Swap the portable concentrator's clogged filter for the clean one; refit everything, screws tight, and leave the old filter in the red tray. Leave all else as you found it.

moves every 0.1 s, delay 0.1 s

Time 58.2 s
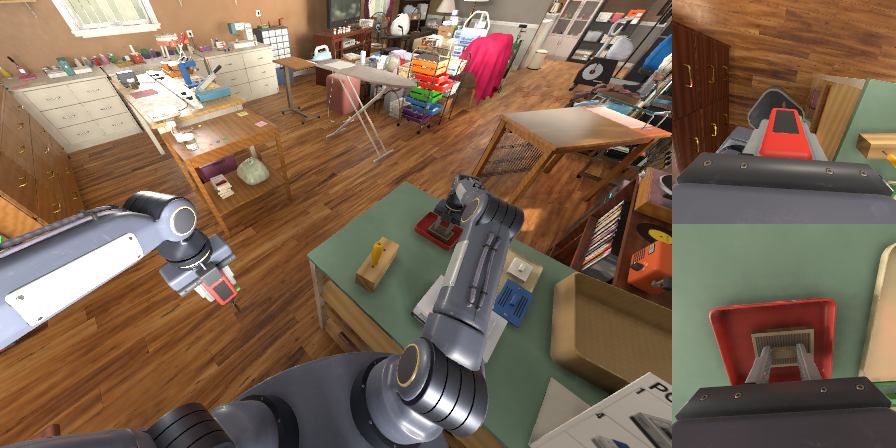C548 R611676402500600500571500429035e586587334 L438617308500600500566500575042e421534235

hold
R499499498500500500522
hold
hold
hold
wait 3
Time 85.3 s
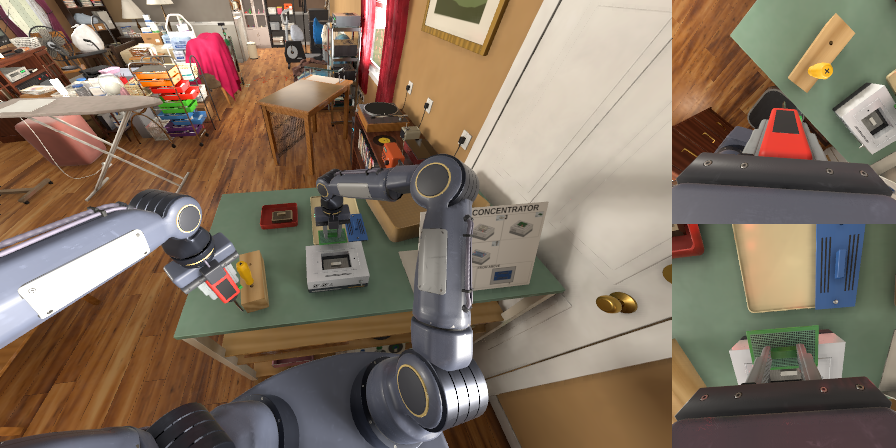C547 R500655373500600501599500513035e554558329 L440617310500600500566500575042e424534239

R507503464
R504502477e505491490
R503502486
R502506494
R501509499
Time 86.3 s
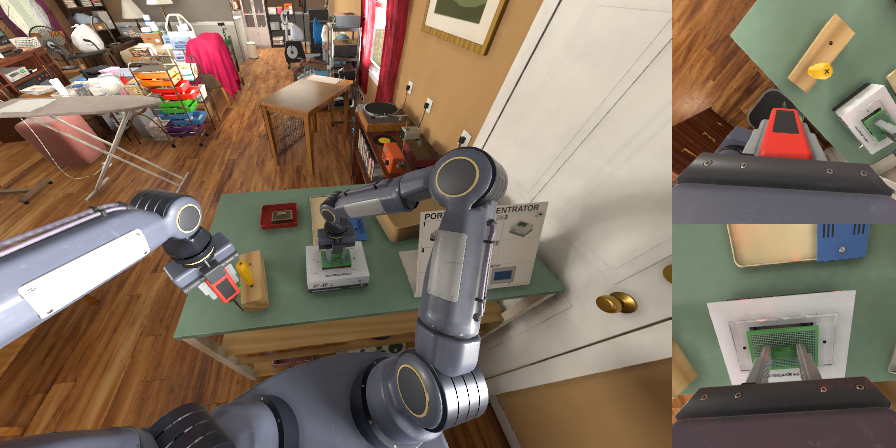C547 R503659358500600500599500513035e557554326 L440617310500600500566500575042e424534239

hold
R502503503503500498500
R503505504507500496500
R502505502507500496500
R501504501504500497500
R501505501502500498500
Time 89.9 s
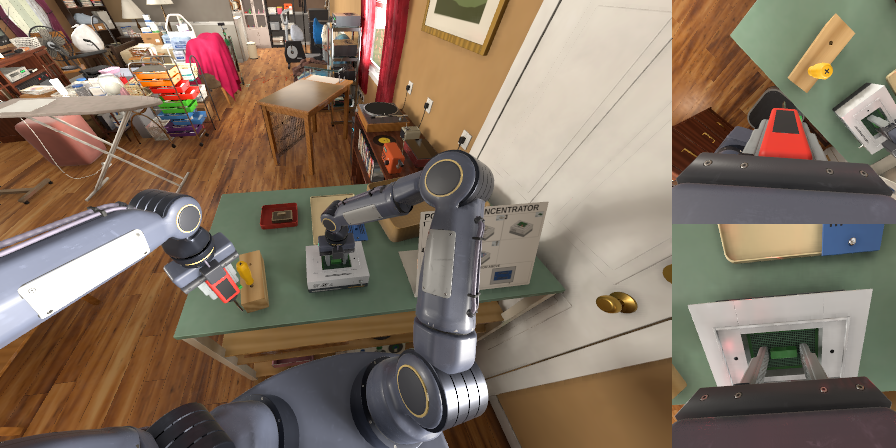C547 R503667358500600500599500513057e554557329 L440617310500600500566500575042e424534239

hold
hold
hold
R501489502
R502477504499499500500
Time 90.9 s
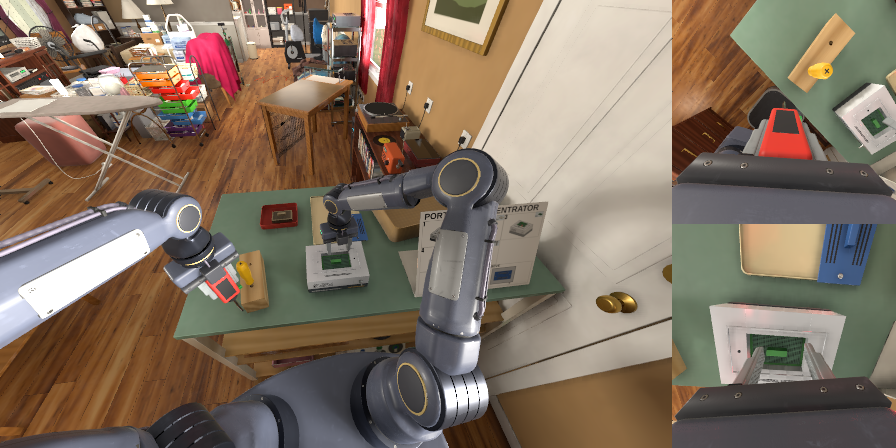C547 R506657366500600500594500535057e559557328 L440617310500600500566500575042e424534239

R510501523500481500500
R510501524500481500500
R510501524500481500500
R509502524500481500500
R510502524500481500500
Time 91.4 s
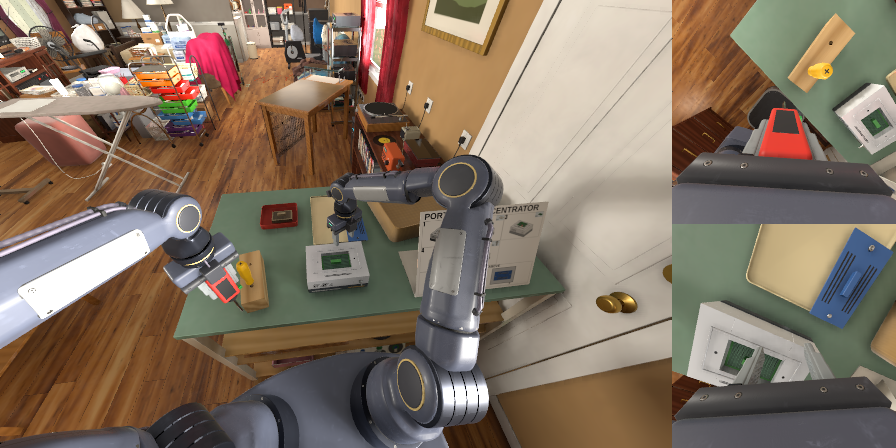C547 R511657379500600500575500566057e562563332 L440617310500600500566500575042e424534239

R509501523500481500500
R509501524500481500500e504512508
R509502524500481500500
R510502524500482500500
R509501524500481500500
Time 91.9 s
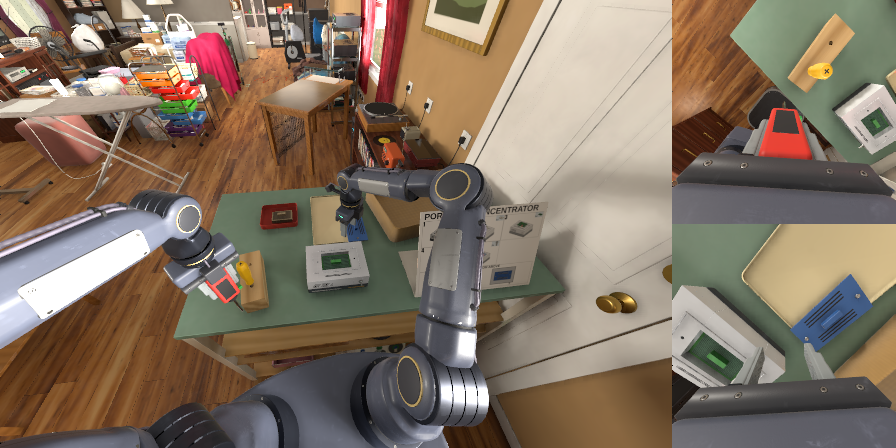C547 R515657391500600500548500588057e564571337 L440617310500600500566500575042e424534239

R510501524500481500500
R510501524500481500500
R509502523501481500500
R509503523501481500500
R509503523500481500500
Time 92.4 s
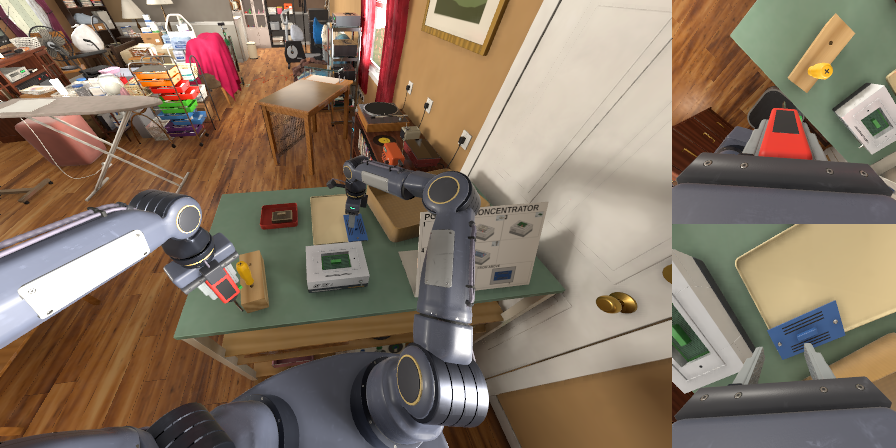C547 R520657402500600500514500599057e563578342 L440617310500600500566500575042e424534239

R508505521500481500500
R507509518500482500500
R506516515500488500500
R505522513500494500500
R504522509500497500500
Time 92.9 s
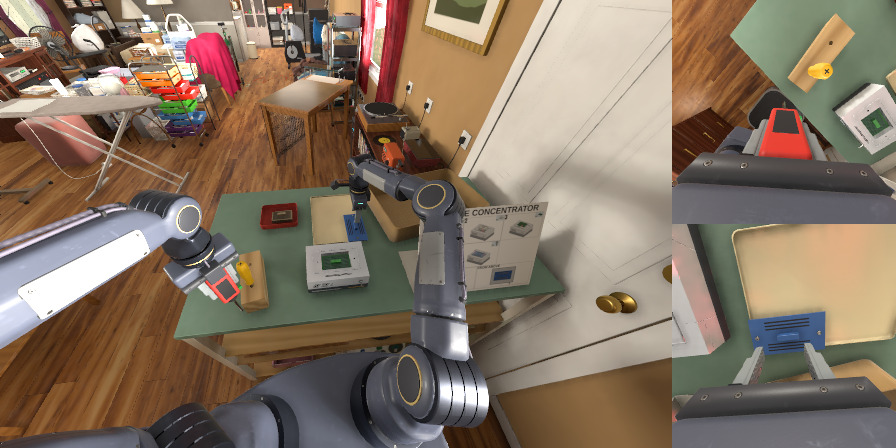C547 R523663411500600500488500599057e561587346 L440617310500600500566500575042e424534239

R502517505
R501514503
R500514502
R501511501
R500508501
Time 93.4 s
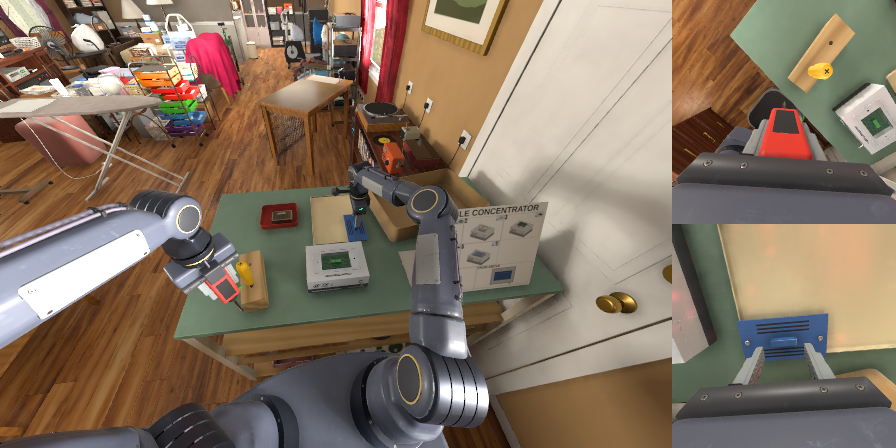C547 R523670412500600500487500599057e560591347 L440617310500600500566500575042e424534239

R500505502
hold
hold
hold
R500510501e502503500
R500518501501500500500
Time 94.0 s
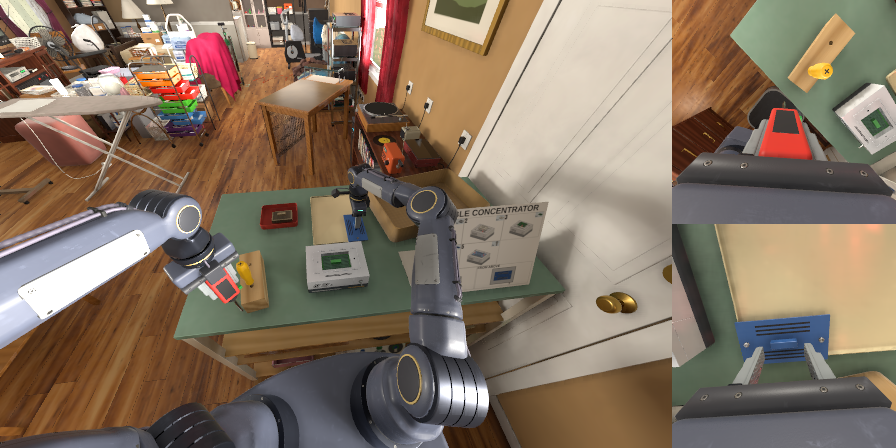C547 R523671412500600500487500599057e561593347 L440617310500600500566500575042e424534239

R500519502
R501515502
R501511502
R501507501
hold
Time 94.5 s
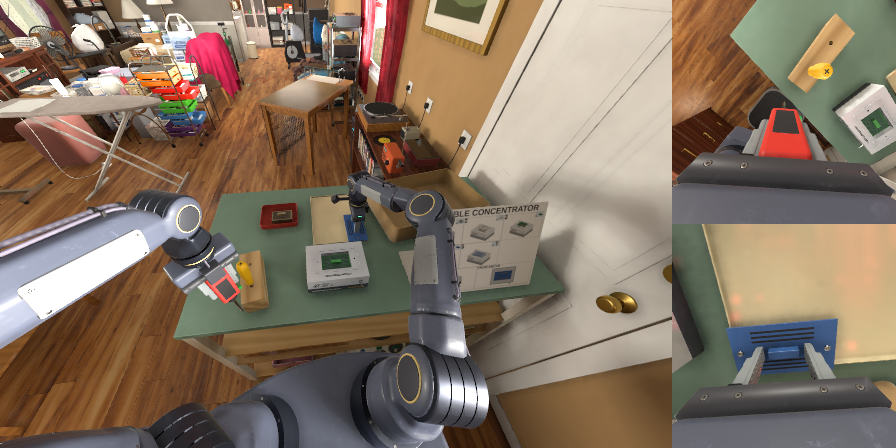C547 R523678412500600501487499599057e560596348 L440617310500600500566500575042e424534239

hold
hold
R501502502500500500475
hold
hold
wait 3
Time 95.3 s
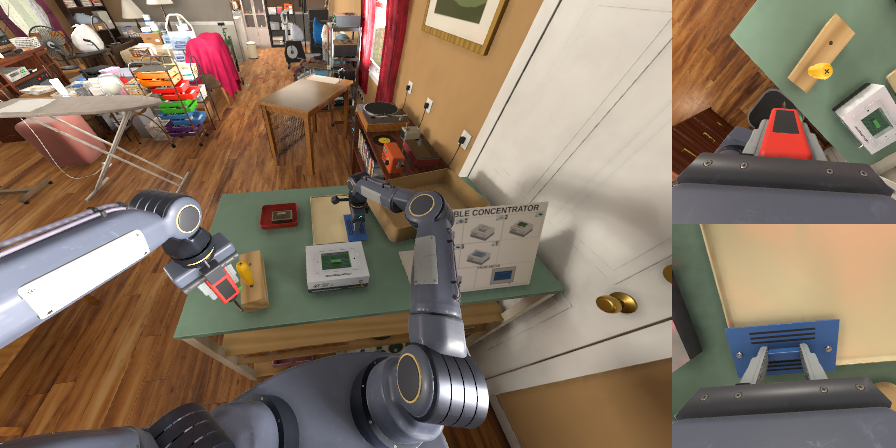C547 R523679412500600501487499599043e561596348 L440617310500600500566500575042e424534239

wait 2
R500496502
R500489502
R501478502
R501469500
R499460496
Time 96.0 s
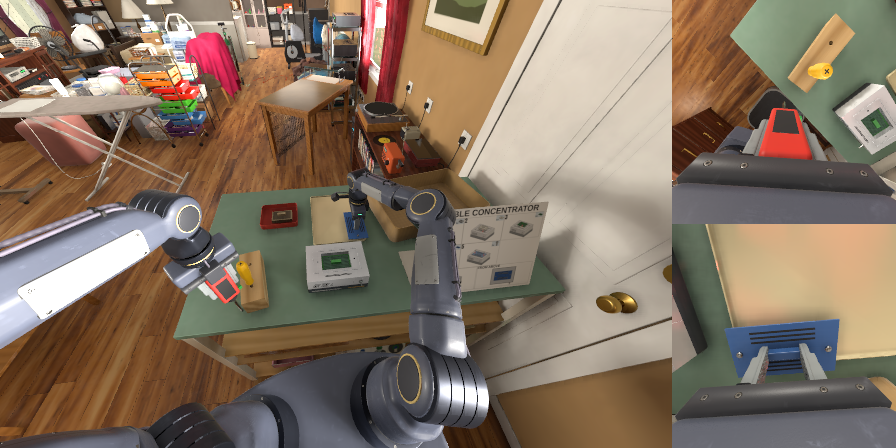C547 R523672412500600501487499599043e561591347 L440617310500600500566500575042e424534239

R497456492499501500500
R495463489499506500500
R494477486499511500500
R495488486499515500500e505483491
R495492487500517501500
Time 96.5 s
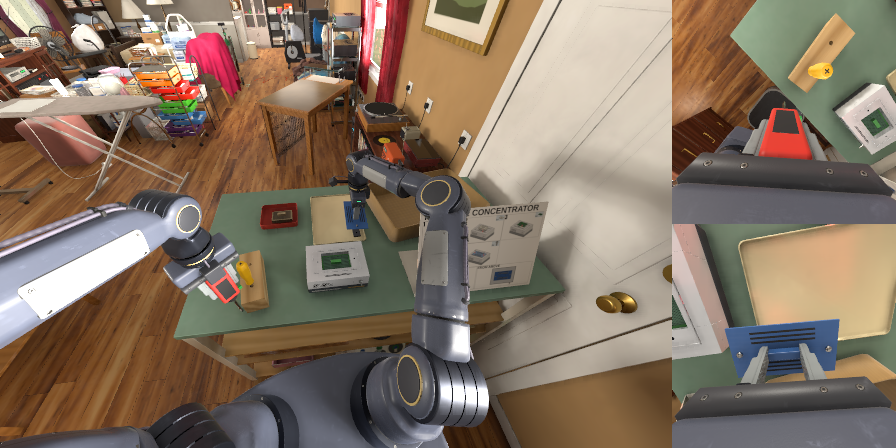C547 R521654406501600501498499600043e563579342 L440617310500600500566500575042e424534239

R495496486500518501500
R494497484499518500500
R493498483499518500500
R493500482500518500500
R493501481500518500500
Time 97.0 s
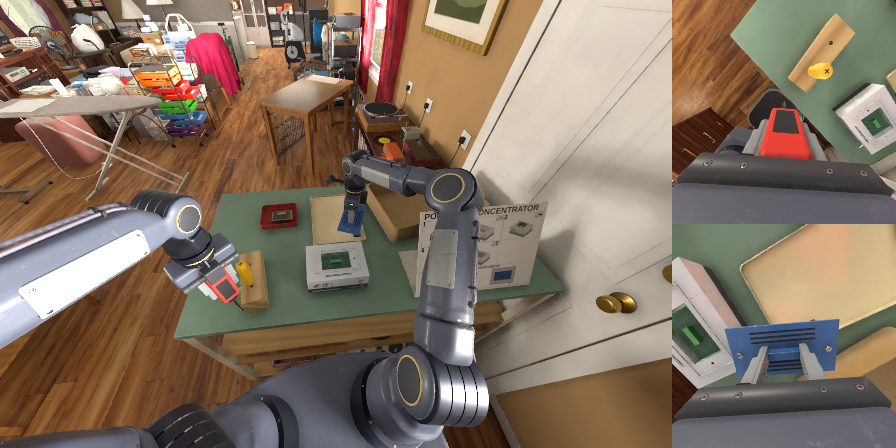C547 R517651397500600500531499595043e564571338 L440617310500600500566500575042e424534239

R493502481499518500500
R493502481499518500500
R492501480500518500500
R492501480500518500500
R493501481499518500500
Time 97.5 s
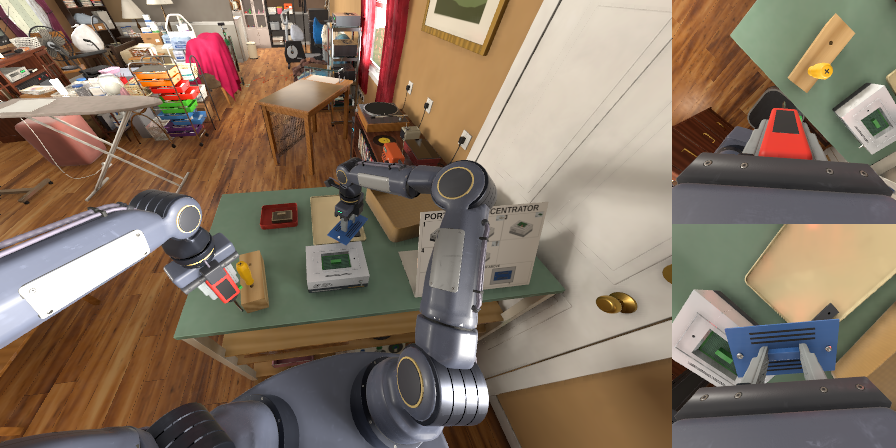C547 R513651386501600501561499579043e563564333 L440617310500600500566500575042e424534239

R493502480499518500500
R492502480500518500500e497489491
R492501480500518500500
R492501480500518501500
R493501480499518500500
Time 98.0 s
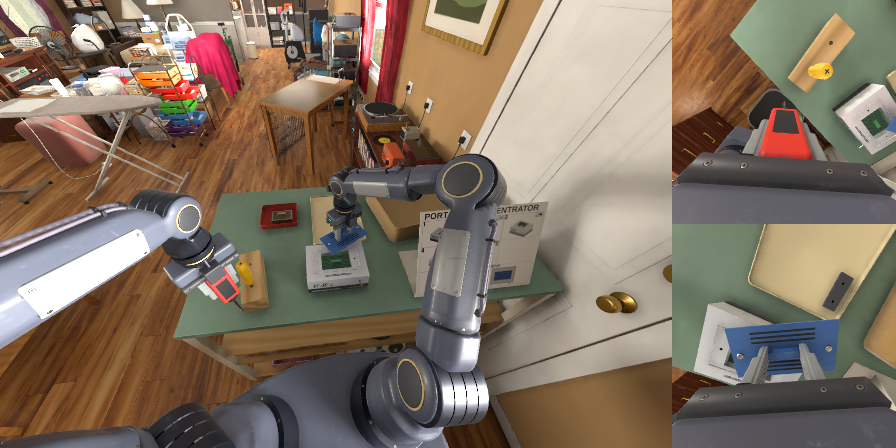C547 R508651374501600500584499555043e562559329 L440617310500600500566500575042e424534239

R493502480499518500500
R492502481500518500500
R492501481500518500500
R494501483499515500500
R495501486499512501500
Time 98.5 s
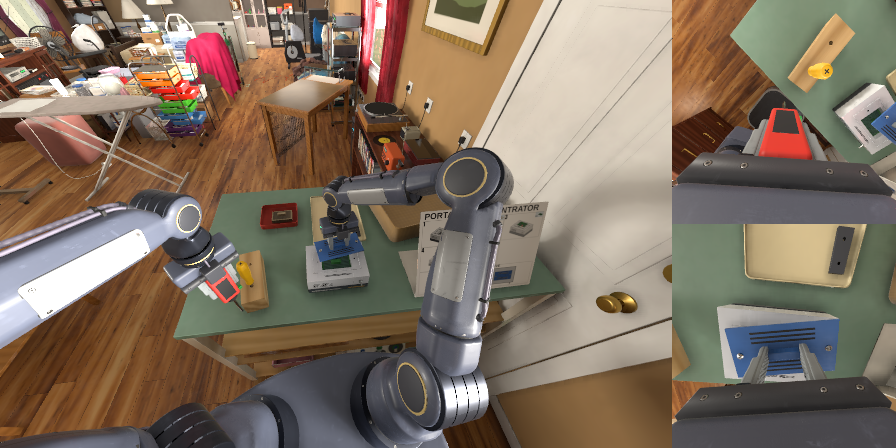C547 R504652363501600500597499524043e558553325 L440617310500600500566500575042e424534239

R497501491500509500500
R498502495500505500500
R499505499500502500500
R501509501
R501509501
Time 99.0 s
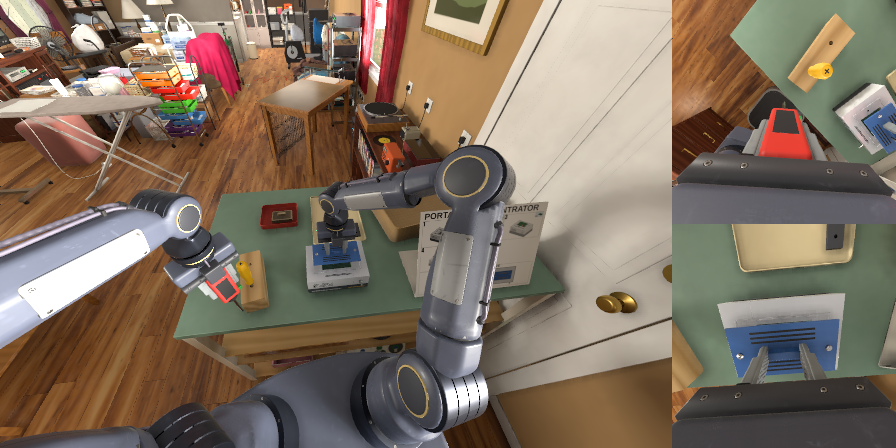C547 R503653359501600500599499513043e557553324 L440617310500600500566500575042e424534239

R501506501
hold
hold
hold
R503509501
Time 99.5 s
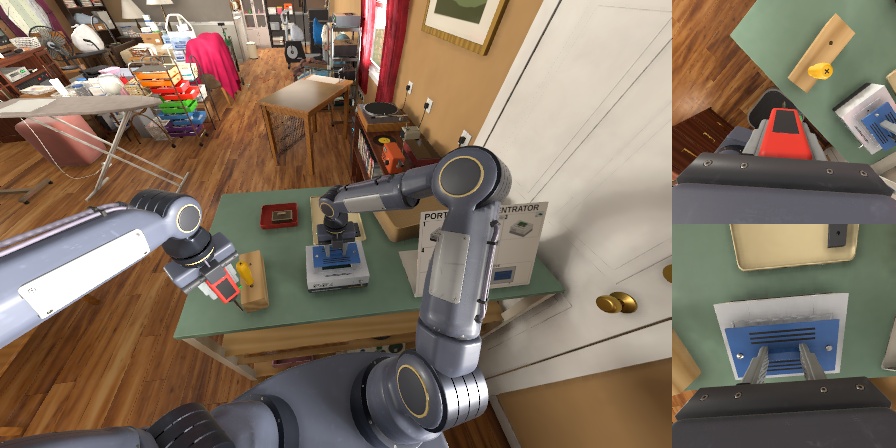C547 R503655359501600500599499513043e557553324 L440617310500600500566500575042e424534239

R504515501500501500500
R504515501
R501510501
R499505501
R498503501
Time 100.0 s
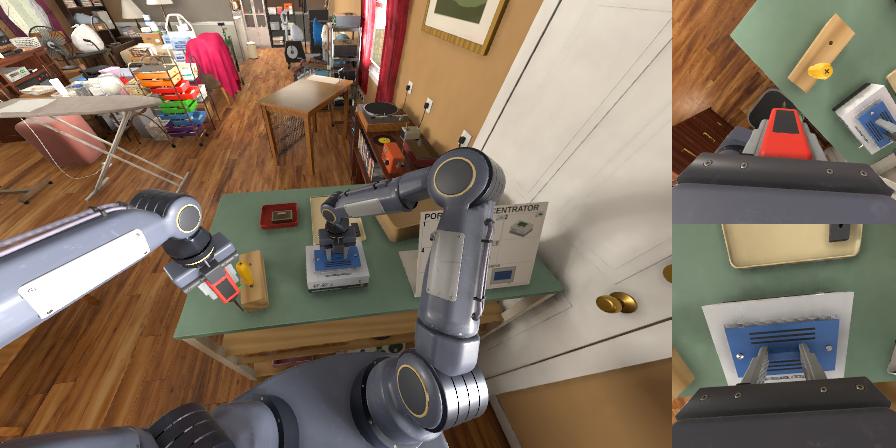C547 R503660359501600500599499512043e556555326 L440617310500600500566500575042e424534239

R497501502
R497501502
R499501501
R502501501
R503501502502500500500
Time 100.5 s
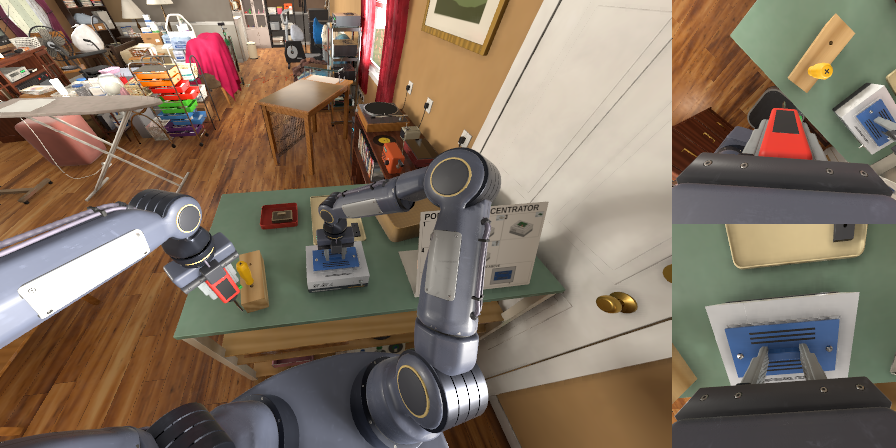C547 R502660359501600500599499512043e555555327 L440617310500600500566500575042e424534239

R503500502504500499500
R502501502504500499500
R501503501
R499503500
R499502499499500500500
